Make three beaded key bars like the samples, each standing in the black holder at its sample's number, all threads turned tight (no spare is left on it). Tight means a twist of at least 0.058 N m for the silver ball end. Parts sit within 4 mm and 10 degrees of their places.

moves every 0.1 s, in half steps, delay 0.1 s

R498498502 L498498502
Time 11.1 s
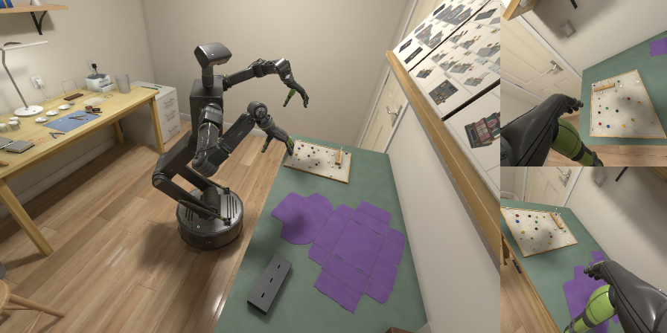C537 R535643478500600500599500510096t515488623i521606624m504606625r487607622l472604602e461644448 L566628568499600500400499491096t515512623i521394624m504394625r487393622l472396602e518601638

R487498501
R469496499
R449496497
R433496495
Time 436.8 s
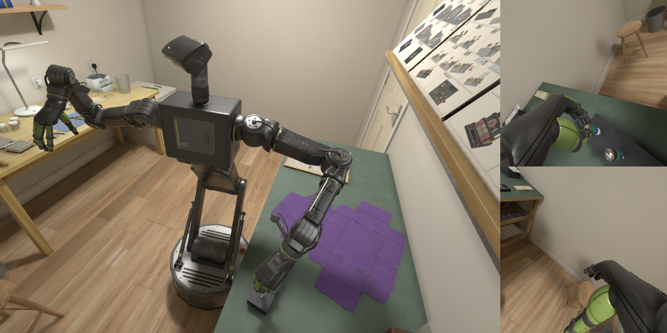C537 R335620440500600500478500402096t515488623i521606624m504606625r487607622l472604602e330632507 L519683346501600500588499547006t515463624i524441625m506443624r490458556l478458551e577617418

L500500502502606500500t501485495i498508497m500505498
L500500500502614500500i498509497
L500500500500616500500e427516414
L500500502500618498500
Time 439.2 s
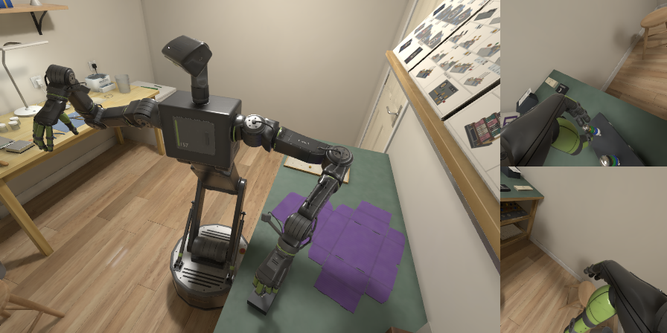C537 R335620440500600500478500402096t515488623i521606624m504606625r487607622l472604602e330632507 L519683346500600501558499582017t515470624i524437626m506437625r490460564l479461556e580616423

L500498498498426500500
L500498498498420502500r500500501l500500502
L500498498498412502500e478518462
L500498498498398500500
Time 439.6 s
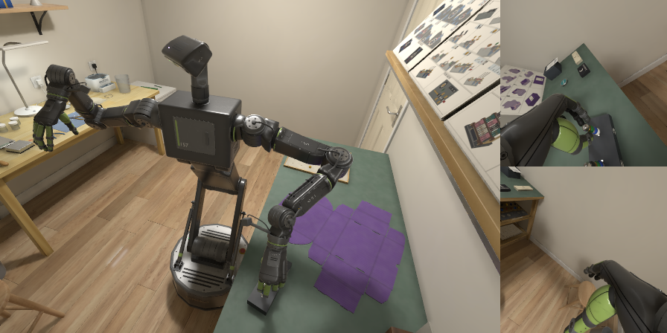C537 R335620440500600500478500402096t515488623i521606624m504606625r487607622l472604602e330632507 L519683347500600501498499600018t515470625i524437626m506436625r490460566l478460559e578618419

L500496498498386500500
L502498498500382500500e438536421
L502500500500382500500
L502500500500384500500
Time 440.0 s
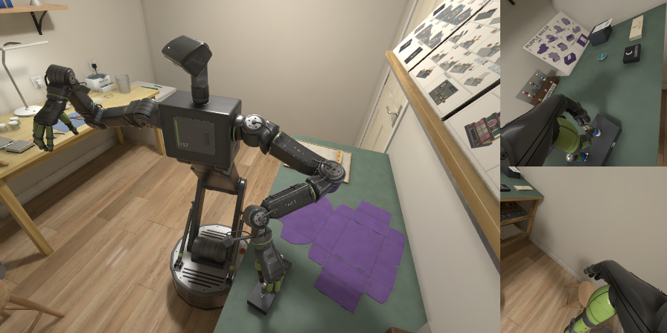C537 R335620440500600500478500402096t515488623i521606624m504606625r487607622l472604602e330632507 L519683346499600499424500565018t515470625i524437626m506436625r490460566l478460559e566626404

L502500502502402500500e434524445
L501498504502446498500
L502498502502482498500
hold
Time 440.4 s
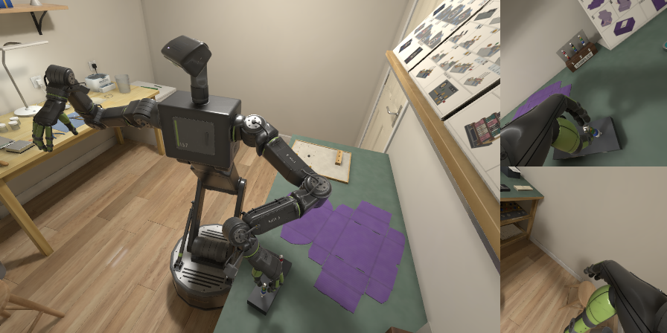C537 R334620440500600500478500402096t515488623i521606624m504606625r487607622l472604602e330632507 L519683346500600500403500524018t515470625i524437626m506436625r490460566l478460559e557629397

hold
Lt500495500i500505500m500504501
hold
Lm500505500
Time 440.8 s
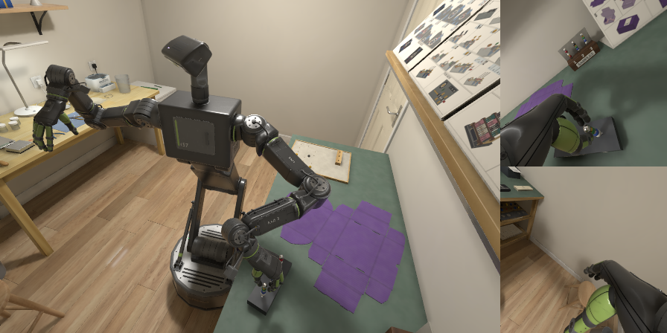C537 R335620440500600500478500402096t515488623i521606624m504606625r487607622l472604602e330632507 L519683346500600500403500524013t515467625i524440626m506438626r490460566l478460559e557629397

Lt500495499i500504499m500502499
L502498502t501494498i499504498m500501498r500500497l501500498
Lt501495498m500500499
L502498502500518500500t501495499i499504499m500502500r500500497l501500497
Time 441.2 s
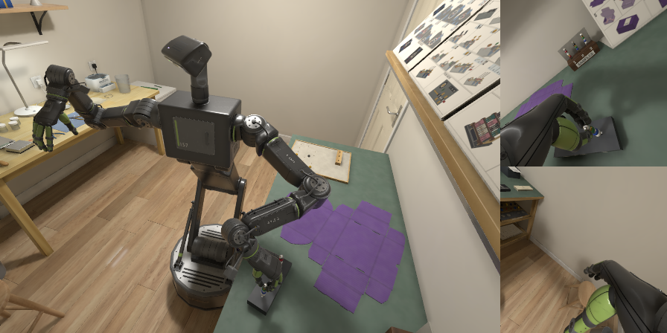C537 R334620440500600500478500402096t515488623i521606624m504606625r487607622l472604602e330632507 L519683346500600500403500525009t515465624i524442626m506441625r490460564l479460558e557629397

L502498500500562500500t501494499i500505499m500503500r500499498
L502498500500598500500t501490497i499507498m500504498r500500497l500500498
L502498502500612500500t500491497i499506498m500503499r500500497l500500498e573462567
L502500502500618500500t500492498m500502500r500500497l500500498
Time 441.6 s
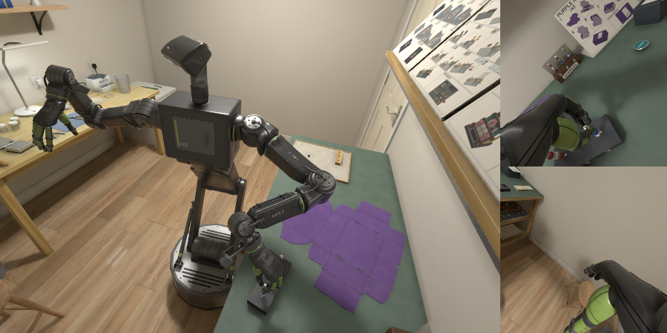C537 R334620440500600500478500402096t515488623i521606624m504606625r487607622l472604602e330632507 L519683346500600500434500576007t515465624i524442626m506442625r490460560l479460555e568624406

L502498502500618500500t500494499i499505499m500501500l500499498
L502498502500612500500t501495499i499504499r499499499
L500500502500598500500t501496499i499503499m500500499r499499501l500499500
L500500500500586500500r500499502l500500502
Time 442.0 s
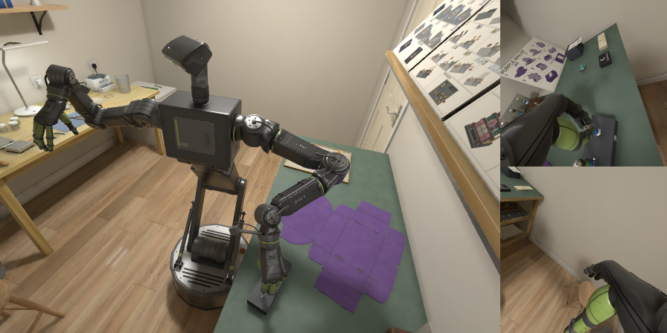C537 R335620440500600500478500402096t515488623i521606624m504606625r487607622l472604602e330632507 L519683346501600501500499600008t515465625i524442626m507442625r490459559l478459553e578617420

L500500500502580502500t500497499r500500503
L502500500502572502500i500503499m500500501l501501502
L502500500500566502500i500502499r500500502l501501502
L502500500500568500500t500498499r500500502
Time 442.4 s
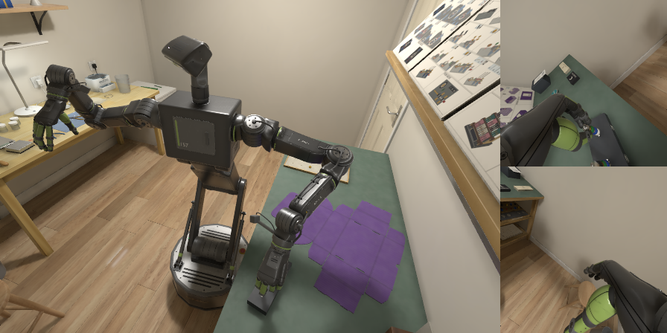C537 R335620440500600500478500402096t515488623i521606624m504606625r487607622l472604602e330632507 L519683347500600501558499581008t515465625i524443626m507441626r490459562l479460556e580615423

L500498498500570500500l500500502
L500498500500572500500r500500501
L500498502500574502500t500496499m500502499e481508465
L500498502500586500500t500494499i499503500l500500499
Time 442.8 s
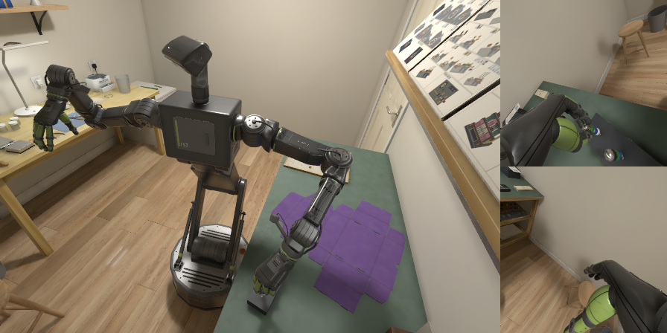C537 R335620440500600500478500402096t515488623i521606624m504606625r487607622l472604602e330632507 L519683346500600501588499548009t515466624i524443625m507441626r490459563l479460558e577617418

L500496500500604500500m500503498r500500498l500500498
L500498500500614500500m500502499r500500497
L500498500500616500500t500496499i500502499l501500498
L500498500500618498500t500497499i500501499m500501499r500500499l501500499e421510421
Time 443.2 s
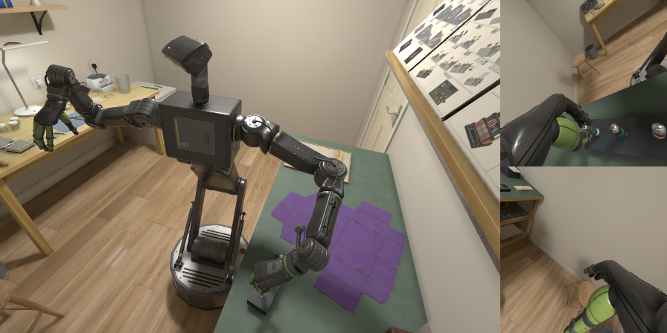C537 R335620440500600500478500402096t515488623i521606624m504606625r487607622l472604602e330632507 L519683346500600500593500464008t515465625i524443626m507440626r490459561l478460556e566622403

L502498502500616498500r500500501l501500500
L502496502502584498500t499498499l500500501
L502498502502536498500r500500502l500500502
Lm500502499
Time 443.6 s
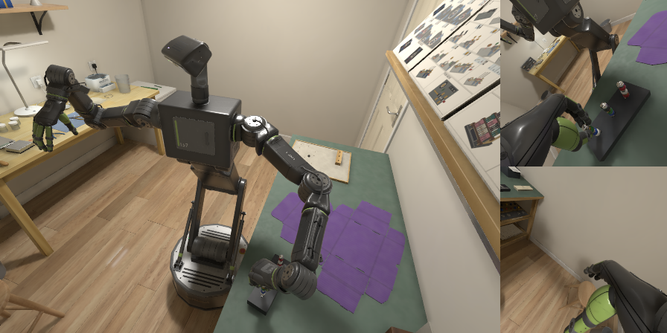C537 R334620440500600500478500402096t515488623i521606624m504606625r487607622l472604602e330632507 L519683346499600501558501419008t516465624i524443625m507440625r490459562l479460556e554623393

Lt500495499m499503499
Lt500494499i499502500m499504499r500500499l500500499
Lr500500498l500500498
Lt500496498m500502499
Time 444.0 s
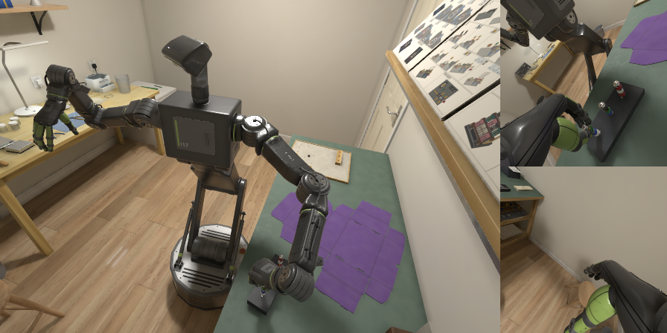C537 R335620440500600500478500402096t515488623i521606624m504606625r487607622l472604602e330632507 L520683346500600500558501419007t516464625i524443626m506440625r490459562l478460557e554623392

Li500502499
L502498502498498500500t499496499i500501499
L500498502498462500500t500498500m500501500
L500498502500416500500t500500501i500499500m500499500e556492543
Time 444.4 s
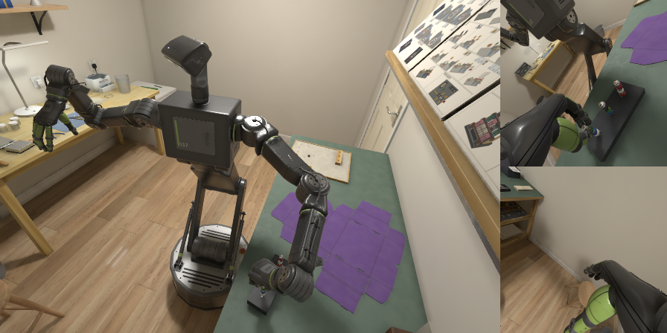C537 R334620440500600500478500402096t515488623i521606624m504606625r487607622l472604602e330632507 L519683346500600500566500425008t515465624i524444625m506440625r490459561l478460555e556623394

L502498502500392500500t500502500i500497501m500497500
L502498502498386502500t501504500i500495501m500495500
L502498500498384502500t501504500i500495500
L500498500498384502500t500503500i500495500m500499500r500500502l500500502
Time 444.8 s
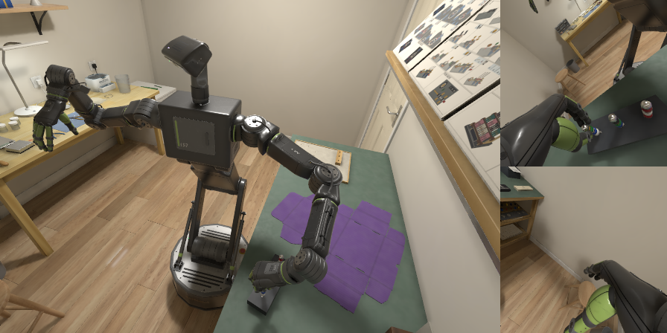C537 R335620440500600500478500402096t515488623i521606624m504606625r487607622l472604602e330632507 L519683346501600500599499487015t516468625i524440626m506436625r490459561l478460555e571620409

L498498502498398502500i500497500m500501500
L497496503497416503500i500499500r500501503
L500498502498426502500r500500502l500500502
L500500500500428502500r500500502
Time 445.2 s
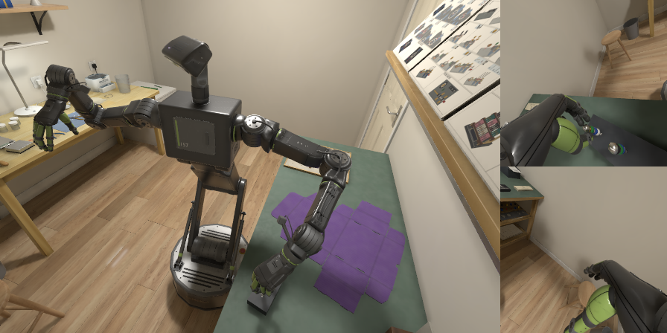C537 R335620440500600500478500402096t515488623i521606624m504606625r487607622l472604602e330632507 L519683346501600500580499560018t515470625i524436626m506436625r490460564l478460558e579616421

L500498500500432502500r500500502
L500498502500434500500l501500501
L500498500498432500500l501501501
L500498498498426500500
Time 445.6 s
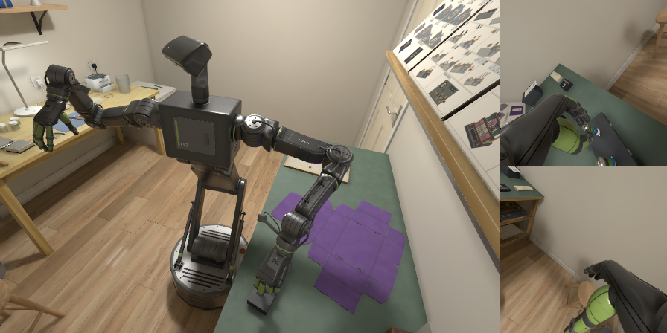C537 R335620440500600500478500402096t515488623i521606624m504606625r487607622l472604602e330632507 L519683347500600501549499587018t515470625i524436626m506436625r490460566l479460559e580616423

L500498498498420502500
L500498498498412502500
L500498498500398502500e467524446
L500498498500388500500
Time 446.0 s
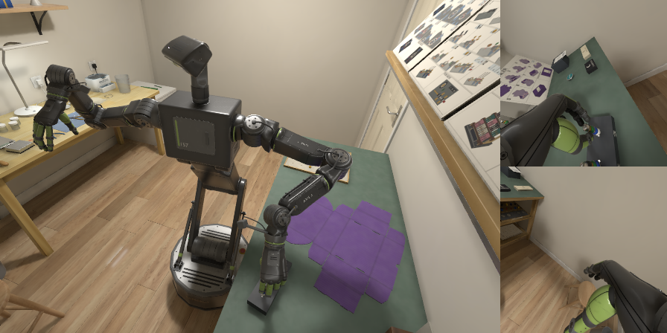C537 R335620440500600500478500402096t515488623i521606624m504606625r487607622l472604602e330632507 L519683346500600500490500600018t515470625i524436626m506436625r490460566l479461560e576619416

L502498498500384500500
L502500500500384500500e431536423
L502500500500382500500
L502498502502396498500e431522440
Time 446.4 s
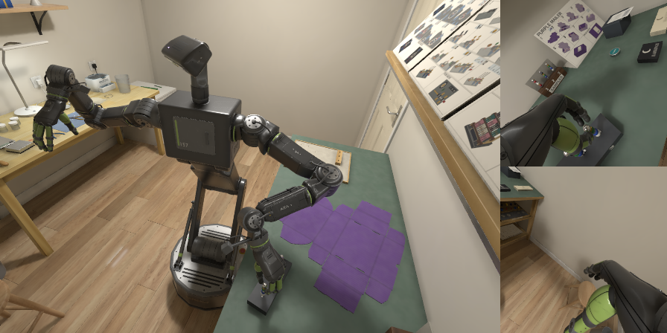C537 R335620440500600500478500402096t515488623i521606624m504606625r487607622l472604602e330632507 L519683346499600499413500549018t515470625i524436626m506436625r490460566l479461560e562627401

L501500504502440498500
hold
hold
L502498502502500500500
